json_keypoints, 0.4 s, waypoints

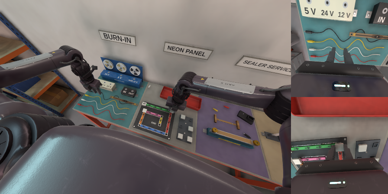R 452 -46 866, 1 0 -100, 2 -100 0, 27. L 375 479 923, 0 0 -100, 3 -100 0, 26. Base. Camera 121 27 1475, 51 19 -84, 35 -94 0
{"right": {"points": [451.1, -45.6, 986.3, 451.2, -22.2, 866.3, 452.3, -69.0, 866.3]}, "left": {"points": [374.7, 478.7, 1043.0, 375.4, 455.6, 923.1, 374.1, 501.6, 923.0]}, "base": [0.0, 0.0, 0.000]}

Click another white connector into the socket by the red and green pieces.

{"right": {"points": [450.6, -45.6, 976.8, 450.1, -27.6, 856.8, 451.1, -64.4, 856.9]}, "left": {"points": [374.9, 478.3, 1043.1, 375.7, 455.3, 923.1, 374.3, 501.3, 923.1]}, "base": [0.2, 0.2, 0.000]}
